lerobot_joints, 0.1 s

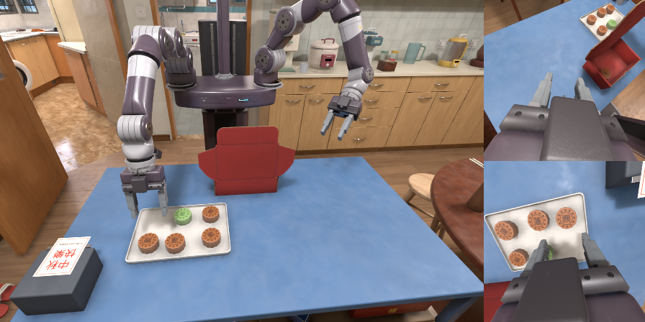R joints 5 61 10 60 3 37 -7, 638 -229 94, 22 1 -98, 1 -100 -1, 66. L joints 44 29 19 105 -111 -53 33, 448 331 210, 53 -52 -67, -70 -71 -1, 46. Torso joints 774. Base. Camera 1124 -35 566, -83 9 -55, 10 100 1
{"right_j1.pos": 4.7, "right_j2.pos": 61.0, "right_j3.pos": 10.1, "right_j4.pos": 59.6, "right_j5.pos": 2.8, "right_j6.pos": 36.5, "right_j7.pos": -7.1, "right_grip.pos": 71, "left_j1.pos": 44.0, "left_j2.pos": 29.0, "left_j3.pos": 19.3, "left_j4.pos": 105.1, "left_j5.pos": -110.5, "left_j6.pos": -52.6, "left_j7.pos": 33.5, "left_grip.pos": 49, "t1.pos": 774.5, "forward.pos": 0.0, "left.pos": 0.0, "turn_left.pos": 0.0}

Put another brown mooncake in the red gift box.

{"right_j1.pos": 5.3, "right_j2.pos": 70.1, "right_j3.pos": 5.0, "right_j4.pos": 48.2, "right_j5.pos": 2.7, "right_j6.pos": 41.4, "right_j7.pos": -7.4, "right_grip.pos": 71, "left_j1.pos": 44.0, "left_j2.pos": 28.9, "left_j3.pos": 19.3, "left_j4.pos": 105.1, "left_j5.pos": -110.6, "left_j6.pos": -52.6, "left_j7.pos": 33.4, "left_grip.pos": 49, "t1.pos": 774.5, "forward.pos": 0.1, "left.pos": 0.1, "turn_left.pos": 0.0}
